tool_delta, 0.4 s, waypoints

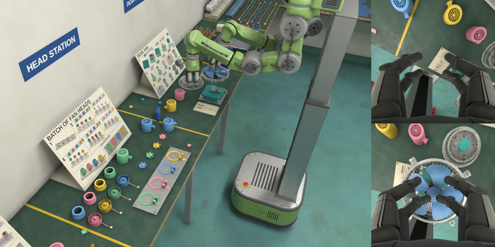R 186 993 1713, -30 95 3, 14 1 99, 40, tips 18 -28 146, 18 28 146, -18 12 141, -18 -12 141. L 58 977 1513, 0 100 0, -13 0 99, 39, tips 18 28 146, 18 -27 147, -18 -28 146, -18 28 147. Base. Camera 1197, 2 64 77, 100 -3 0

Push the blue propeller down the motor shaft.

R498500500499498500501t500500500i500500500m500515505r500485506 L500500500500500500501t500500501i500501500m500500500r500500499 B501501500
